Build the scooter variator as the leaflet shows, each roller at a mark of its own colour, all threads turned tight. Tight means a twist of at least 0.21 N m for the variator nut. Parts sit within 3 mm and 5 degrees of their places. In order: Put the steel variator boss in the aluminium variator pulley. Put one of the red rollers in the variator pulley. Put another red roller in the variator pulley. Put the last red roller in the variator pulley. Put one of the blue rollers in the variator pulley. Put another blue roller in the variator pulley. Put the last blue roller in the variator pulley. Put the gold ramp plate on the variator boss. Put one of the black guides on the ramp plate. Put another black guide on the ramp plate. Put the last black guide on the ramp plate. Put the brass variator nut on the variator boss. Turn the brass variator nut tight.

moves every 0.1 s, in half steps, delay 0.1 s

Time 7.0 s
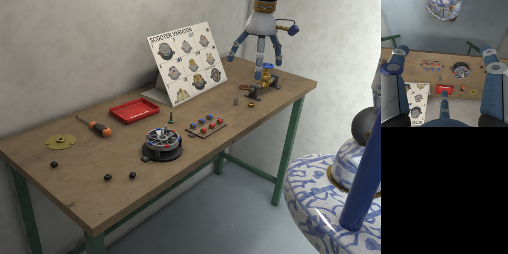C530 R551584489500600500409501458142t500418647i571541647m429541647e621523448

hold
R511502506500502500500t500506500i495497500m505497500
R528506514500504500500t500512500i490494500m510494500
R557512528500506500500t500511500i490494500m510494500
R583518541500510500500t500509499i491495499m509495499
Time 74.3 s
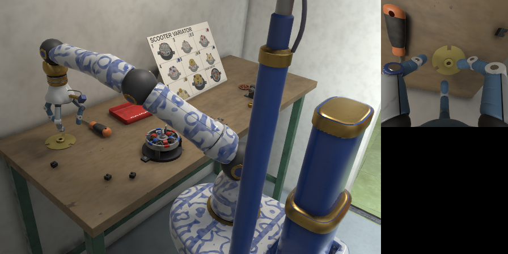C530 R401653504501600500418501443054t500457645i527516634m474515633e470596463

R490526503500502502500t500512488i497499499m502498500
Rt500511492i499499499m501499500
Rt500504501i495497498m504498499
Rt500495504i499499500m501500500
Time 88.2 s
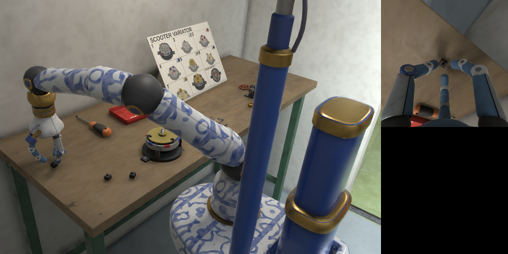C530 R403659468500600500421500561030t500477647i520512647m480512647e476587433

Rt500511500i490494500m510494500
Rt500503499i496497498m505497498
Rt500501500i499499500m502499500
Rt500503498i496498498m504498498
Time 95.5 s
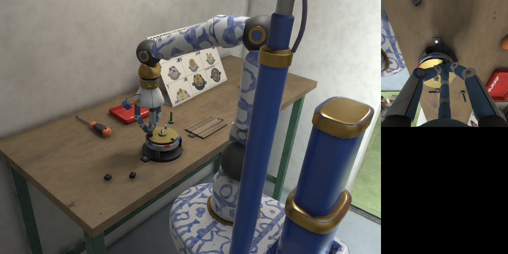C530 R475644492500600500468500595000t500494647i507504647m494504647e546555462

hold
hold
Ri494497497m506496497
Rt500504498
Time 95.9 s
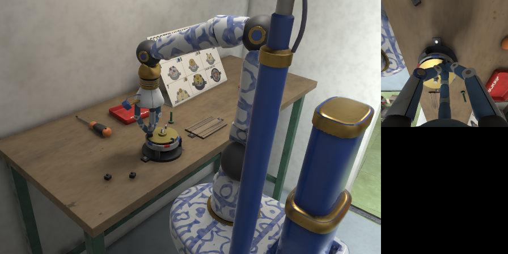C530 R475644492500600500468500595000t500494647i507504647m494504647e546555462

hold
R500496500m506497497
R500486500
R500484500t500502498i496498498m504498497
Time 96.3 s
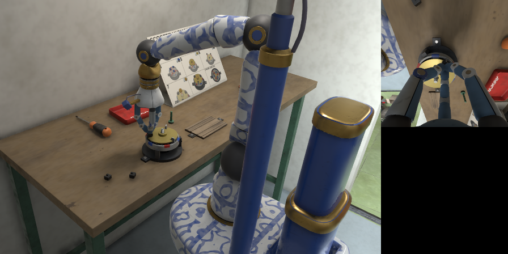C530 R475642492500600500468500595000t500494647i507504647m494505647e546555462

R500490500t500495499i502501499m497501499
Rt500487499i509505499m490506499
Rt500486500i511506500m488507500
hold
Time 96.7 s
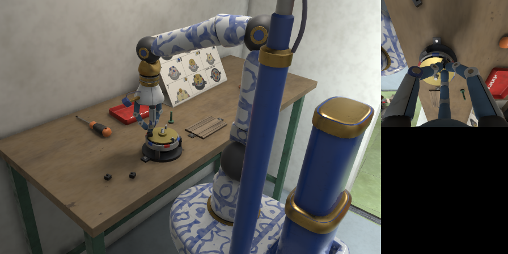C530 R475641492500600500468500595016t500483646i513508646m487508646e547556462

hold
Rm498501500
Rt500501500m500499500
Rt500501500
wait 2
R492486487500490500500t500498500i502501500m498501500
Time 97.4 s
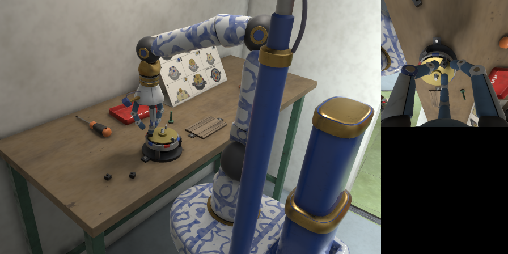C530 R475641492500600500468500595026t500479647i518511647m482510647e547556462

R478472471500474500500
R451476441500442500500t500498500e478498499
R428490416500416500500e452494481
R424504405500410500500
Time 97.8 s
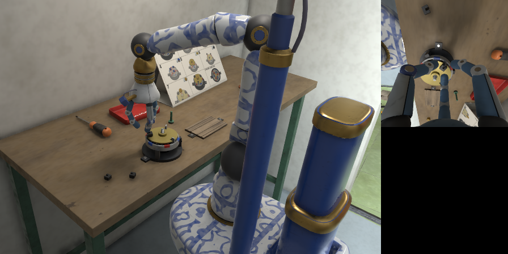C530 R468637484500600500442500581030t500477647i520511647m480511647e542555461

R429510410500414500500
R434528421500426500500e409506351
R439564429500442502500e410522373
R456586450498464500500e424526421
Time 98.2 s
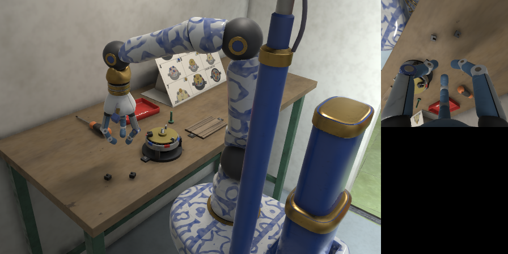C530 R453641465501600501407500536030t500477647i520512647m480511647e524556435

R474576470500482502500e447520457
R488550486500494502500
R497522496
hold
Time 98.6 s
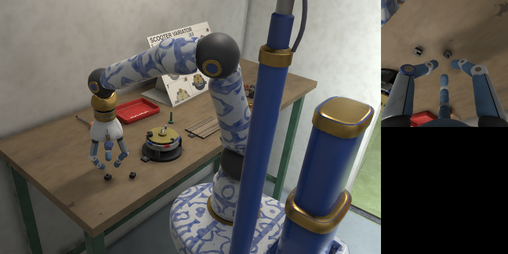C530 R448655459501600501403500524030t500477647i520512647m480511647e516559428

hold
hold
R500500500500482500500
R499500496500460500500
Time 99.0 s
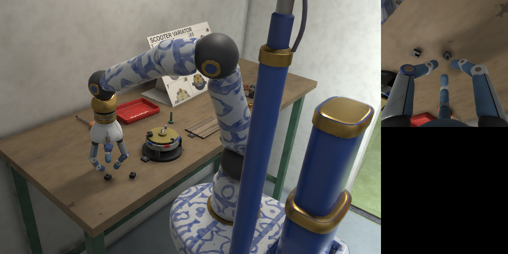C530 R448655459500600500403500523030t500477647i520512647m480511647e516559429

R499502492500434500500
R498502488500414500500
R498502488500400500500e504498515
R496502487500394500500
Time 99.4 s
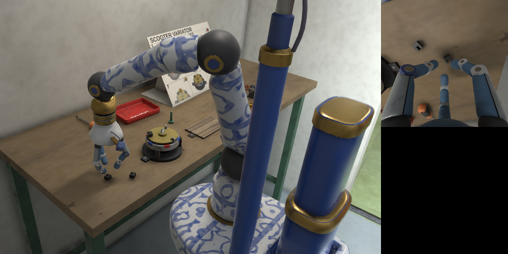C530 R448655457500600500404500472030t500477647i520512647m480511647e517558433

R496502485500396500500
R498504488500406500500
R499510492500430500500
R501520494500456500500
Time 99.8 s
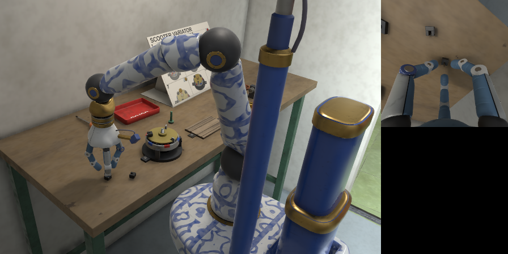C530 R447656455500600500445500416030t500477647i520512647m480511647e517558436

R500528498500478500500
R500530500t500503500i497498500m503498500
R500520500t500508500i492495500m508496500
Rt500505500i496498499m504498499
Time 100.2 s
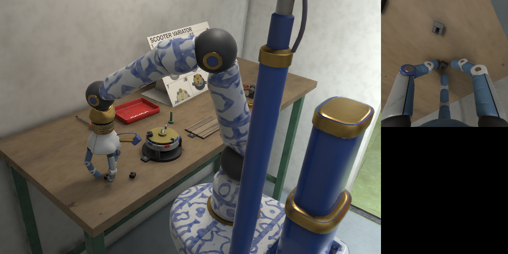C530 R447661454500600500458500409027t500479647i519511647m481511647e515559435

Rt500505498i493496497m507496497
Rt500502500i497499500m503498500
Rt500501500i500500501m500500501
Rt500503499i496498498m504498498
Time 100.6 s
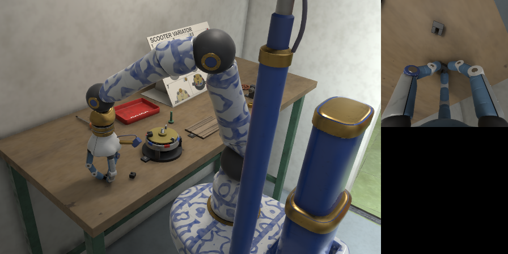C530 R447662454500600500458500409017t500483647i514508647m485508647e515559435

Rt500505498i493496496m507496496
hold
Rt500506498i493496497m507496497
hold
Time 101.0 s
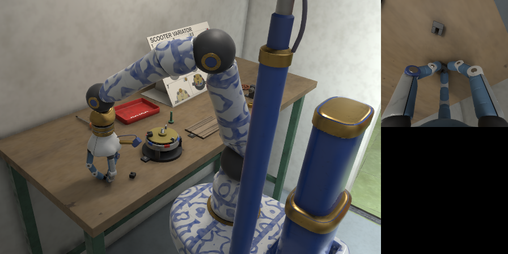C530 R447662454500600500458500409015t500485646i514508646m486508646e515559435

hold
R502478502500502500500t500505498
R503450504500504500500
R514416518500514500500
R527398536500526500500
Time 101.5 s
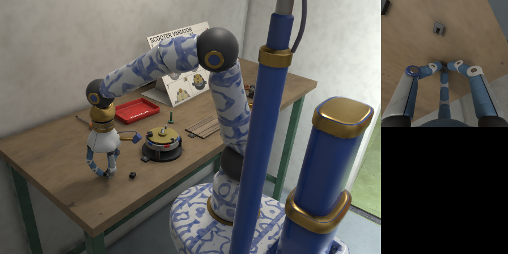C530 R448655455500600500455500410015t500485646i514508646m486508646e521557438

R550406563500546500500
R569430588500562498500
R581464604500574498500
R586488612500582498500m508497497e571500560
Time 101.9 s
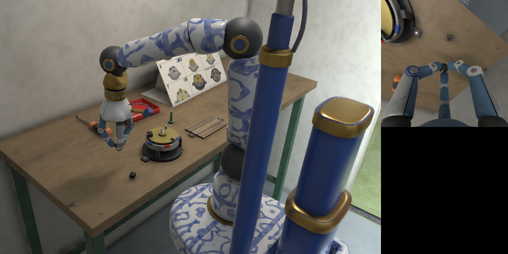C530 R459638470499600500427500432015t500485646i514508646m486508646e537554452

R590500615500584498500
R588504615500582498500
R586504610500580498500
R577508601500574498500
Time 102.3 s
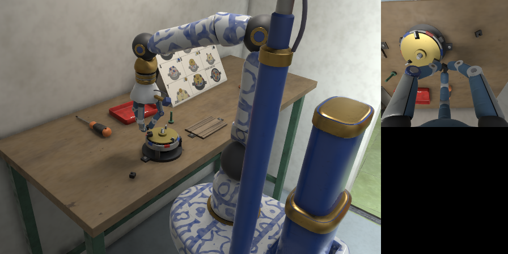C530 R477638493500600499401500484015t500485646i514508646m486508647e548555459

R555520570502552498500
R529530536502526498500
R512524514502510500500
R503510506502504500500
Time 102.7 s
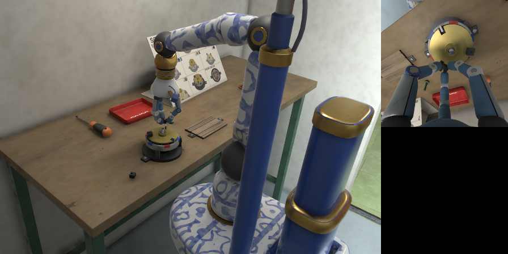C530 R487642505500600499401500515015t500485646i514508646m486508647e547555457

hold
R498500500
hold
hold
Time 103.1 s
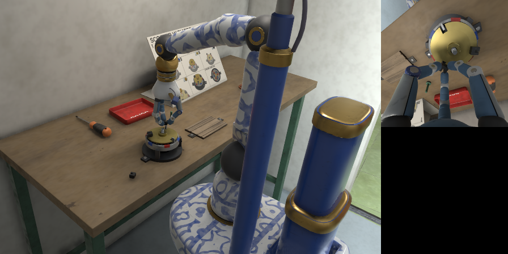C530 R487642506500600500401500516015t500485646i514508646m486508647e547555457

R500506500i492497496m508496496
R502510500
R502512500
R502512500
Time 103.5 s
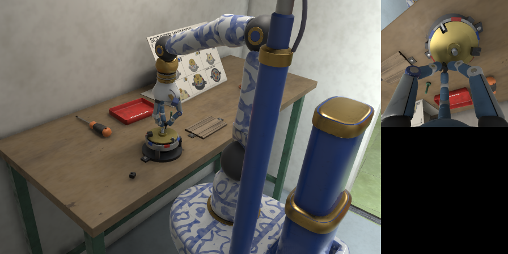C530 R487644506500600500401500516015t500485646i513508646m486508647e546554457

R500512502e494500501
R499510504e494500501
R502506502
hold
